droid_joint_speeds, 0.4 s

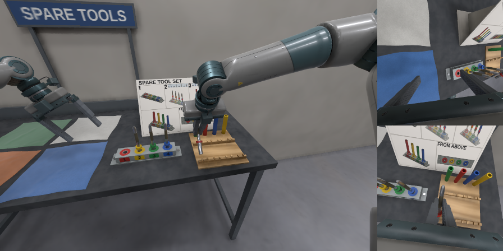R joints 132 33 -119 121 -89 67 -95, 595 -147 131, 45 -1 -89, -2 -100 0, 11. L joints 116 45 -113 72 -49 82 -157, 691 308 130, 0 -42 -91, 1 -91 42, 128. Torso joints 552. Base. Head -11 32. Camera 143 -17 449, 83 -17 -53, -20 -98 0

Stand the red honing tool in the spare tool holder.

[0.00, -0.36, 0.01, 0.37, -0.87, 0.20, 1.00, 1.00, 0.00, 0.00, 0.00, 0.00, 0.00, 0.00, 0.00, 0.00, -0.001, 0.000, 0.000, 0.000, 0.00, 0.00]
